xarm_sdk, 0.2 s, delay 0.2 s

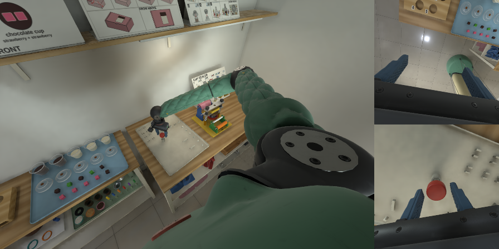R 704 -268 83, 0 0 -100, 84 55 0, 54. L 626 636 593, 0 0 -100, 0 -100 0, 110. Base. Head -38 47. Camera 126 -46 830, 54 -42 -73, -61 -79 1
right.set_servo_cartesian([704.0, -268.4, 83.1, -180.0, -0.1, 123.2])
right.set_gripper_position(417)
left.set_servo_cartesian([625.8, 635.6, 593.1, 179.9, 0.1, -0.1])
left.set_gripper_position(850)
base.move(0.0, 0.0, 0.0)
head.move(-37.6, 46.9)

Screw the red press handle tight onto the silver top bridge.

right.set_servo_cartesian([703.3, -268.0, 80.2, -180.1, 0.0, 123.2])
left.set_servo_cartesian([625.0, 635.6, 593.4, 180.0, 0.1, 0.0])
head.move(-37.5, 46.9)
